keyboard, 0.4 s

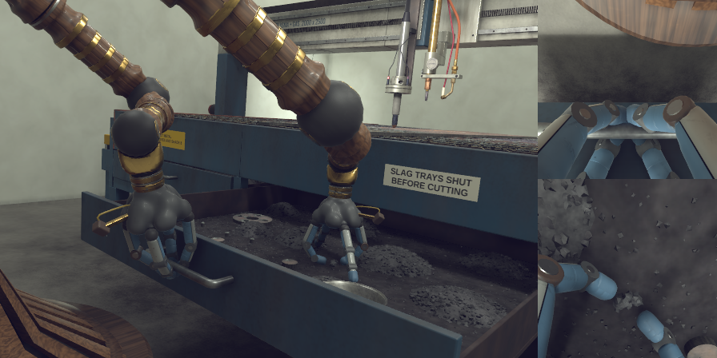R 196 384 1152, 0 100 0, -98 0 -17, 38, tips 0 -28 163, 146 0 157, 0 29 163, -144 0 160. L -172 326 873, 21 95 22, -98 21 1, 1, tips 0 10 175, 7 -2 176, -2 -11 177, -11 -1 177. Camera 386, 1 15 99, 100 -7 0

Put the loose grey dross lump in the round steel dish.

R> f3 x8 thumb 0 5 0 middle 0 -5 0 ring 2 0 2 L> x1
